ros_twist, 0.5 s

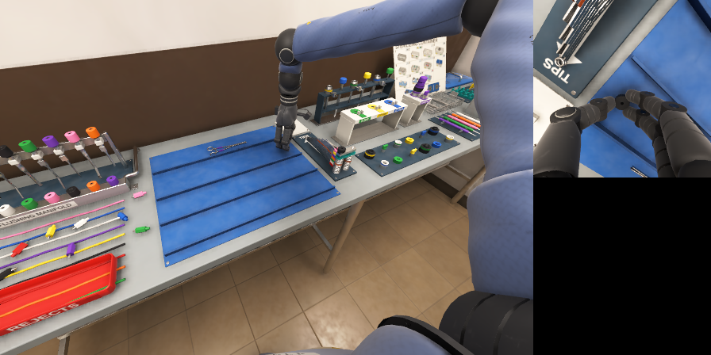R 817 -275 23, 1 0 -100, -77 63 -1, 13, tips 0 -22 176, 15 15 178, -15 12 178. Base. Head -14 44. Camera 136 -26 537, 69 -17 -70, -24 -97 0

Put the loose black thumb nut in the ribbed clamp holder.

twist: {linear: {x: 0.000, y: -0.001, z: 0.000}, angular: {x: 0.00, y: 0.00, z: 0.00}}
gripper: {position: 0.016}
thumb: {thumb_x: 0.000, thumb_y: -0.022, thumb_z: 0.006}
index: {index_x: 0.000, index_y: 0.019, index_z: 0.007}
middle: {middle_x: 0.000, middle_y: 0.014, middle_z: 0.003}
cmd_vel: {linear: {x: 0.000, y: 0.000}, angular: {z: 0.000}}
head: {pan: 0.00, tilt: 0.00}
